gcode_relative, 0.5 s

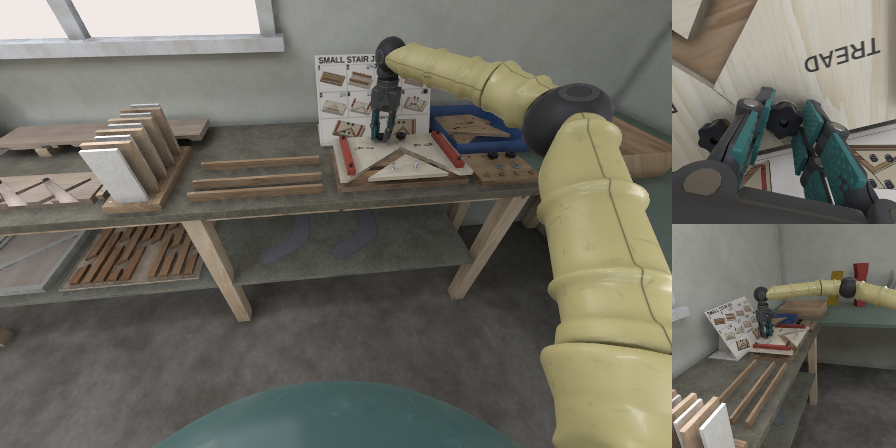R 982 -193 71, 0 -1 -100, 49 87 -1, 30. Base. Head -2 45. Camera 132 -4 494, 71 -3 -71, -4 -100 0

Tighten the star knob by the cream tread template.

G91 G1 X0.3 Y0.7 Z-0.2 A0.3 B-0.4 C-56.9 S19.8
